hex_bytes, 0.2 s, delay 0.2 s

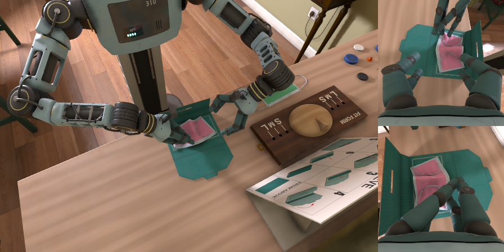R -19 658 370, 69 71 15, 21 0 -98, 0, tips 19 24 127, 19 36 141, -19 15 140, -19 -10 139. L 104 614 399, -67 71 -22, -42 -11 90, 72, tips 18 42 127, 19 -46 131, -19 -46 131, -19 45 130. Base. Camera 716, 0 85 52, 100 0 0

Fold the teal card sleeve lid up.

7A470B8258507FE7A2FFF8007F280780080F7F88008008008008008008566F98BC8768027A8AE78007E77EF8008417C98008477C88007C97D6800800800
